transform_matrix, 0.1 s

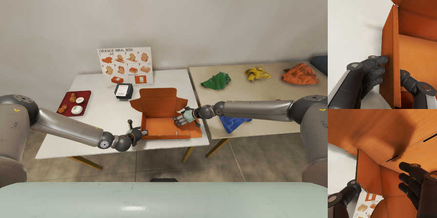R 574 -108 57, 36 53 -77, -79 61 5, 64, tips 0 -42 145, 23 40 146, 0 40 146, -23 40 147. L 471 150 42, 62 -17 -77, 0 -98 22, 10, tips 0 26 143, 23 1 144, 0 -1 144, -23 -4 144. Base. Head 0 54. Camera 127 -1 776, 58 0 -81, 0 -100 0
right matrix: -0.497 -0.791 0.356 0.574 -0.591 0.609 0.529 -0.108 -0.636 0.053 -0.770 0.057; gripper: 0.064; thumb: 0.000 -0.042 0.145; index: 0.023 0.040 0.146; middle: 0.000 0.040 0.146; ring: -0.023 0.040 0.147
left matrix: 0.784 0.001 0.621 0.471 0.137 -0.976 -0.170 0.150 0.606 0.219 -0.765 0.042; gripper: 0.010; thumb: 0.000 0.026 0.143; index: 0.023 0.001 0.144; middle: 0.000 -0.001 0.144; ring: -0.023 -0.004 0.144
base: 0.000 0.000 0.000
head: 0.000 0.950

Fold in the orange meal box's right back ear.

right matrix: -0.716 -0.627 0.307 0.561 -0.525 0.774 0.355 -0.110 -0.460 0.093 -0.883 0.057; gripper: 0.043; thumb: 0.000 -0.030 0.145; index: 0.023 0.028 0.146; middle: 0.000 0.028 0.146; ring: -0.023 0.028 0.147
left matrix: 0.788 0.002 0.616 0.470 0.138 -0.975 -0.174 0.150 0.600 0.222 -0.768 0.037; gripper: 0.000; thumb: 0.000 0.000 0.132; index: 0.023 0.009 0.140; middle: 0.000 0.008 0.140; ring: -0.023 0.005 0.140
